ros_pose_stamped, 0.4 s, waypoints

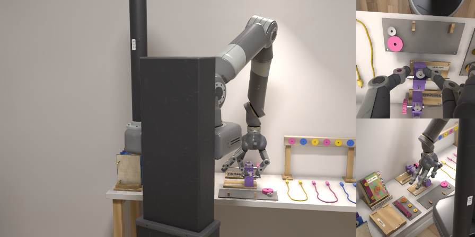R 590 26 77, -2 0 -100, -37 93 1, 30, tips 0 -25 176, 30 125 156, 0 29 179, -30 123 158. Base. Camera -1085 -597 621, 84 51 -17, 51 -86 -1
pose: {position: {x: 0.5901, y: 0.0261, z: 0.0768}, orientation: {x: 0.186, y: -0.983, z: -0.002, w: 0.009}}
gripper: {position: 0.0301}
thumb: {thumb_x: 0.0000, thumb_y: -0.0247, thumb_z: 0.1758}
index: {index_x: 0.0303, index_y: 0.1250, index_z: 0.1565}
middle: {middle_x: 0.0000, middle_y: 0.0287, middle_z: 0.1790}
ring: {ring_x: -0.0303, ring_y: 0.1234, ring_z: 0.1583}
base: {forward: 0.0000, left: 0.0000, turn_left: 0.000}

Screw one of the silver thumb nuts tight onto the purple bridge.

pose: {position: {x: 0.5986, y: 0.0494, z: 0.0772}, orientation: {x: 0.186, y: -0.982, z: -0.027, w: 0.005}}
gripper: {position: 0.0237}
thumb: {thumb_x: 0.0000, thumb_y: -0.0252, thumb_z: 0.1758}
index: {index_x: 0.0303, index_y: 0.1251, index_z: 0.1564}
middle: {middle_x: 0.0000, middle_y: 0.0218, middle_z: 0.1775}
ring: {ring_x: -0.0303, ring_y: 0.1254, ring_z: 0.1569}
base: {forward: 0.0002, left: 0.0000, turn_left: -0.001}
